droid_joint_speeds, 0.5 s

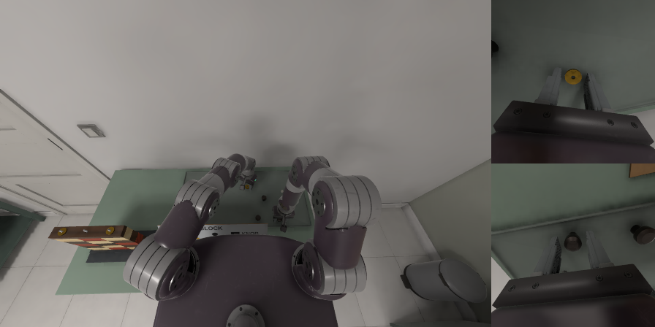R joints -3 35 81 65 -40 0 42, 314 -178 40, 0 0 -100, -1 100 0, 44. L joints -24 88 15 39 0 38 -5, 516 -12 22, -1 0 -100, 49 87 0, 40. Torso joints 901. Base. Head 0 54. Camera 17 -1 947, 58 0 -81, 0 -100 0

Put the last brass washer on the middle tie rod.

[0.00, 0.06, 0.02, -0.08, 0.00, 0.00, -0.01, 0.53, 0.00, 0.03, -0.01, -0.02, 0.00, 0.01, 0.00, 0.57, 0.000, 0.000, 0.000, 0.000, 0.00, 0.00]
